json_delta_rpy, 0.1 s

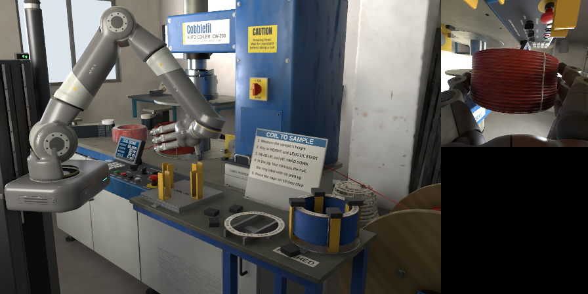R 353 343 194, -55 77 -32, -81 -59 -3, 152, tips 0 -94 170, 30 89 175, 0 92 174, -30 93 174. Base. Camera 712 -1057 496, -14 96 -23, 99 14 -1

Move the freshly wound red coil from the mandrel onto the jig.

{"arm": {"position": {"x": 9.3, "y": -20.5, "z": -0.4}, "rotation": {"roll": 0.0, "pitch": -0.2, "yaw": 3.3}, "grip": 0.97}}
